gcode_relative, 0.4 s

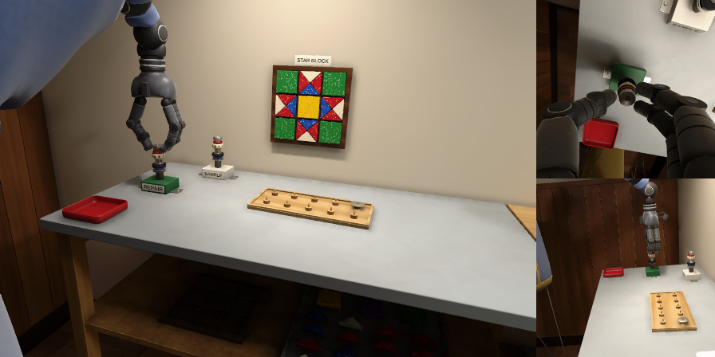R 621 336 125, -1 0 -100, 53 -85 -1, 26, tips 0 -25 176, 15 24 178, -15 24 178. Camera 105 -457 331, 74 60 -31, 64 -77 3

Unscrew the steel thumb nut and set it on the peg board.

G91 G1 X2.3 Y0.0 Z0.2 A-0.1 B0.1 C-45.5 S26.7
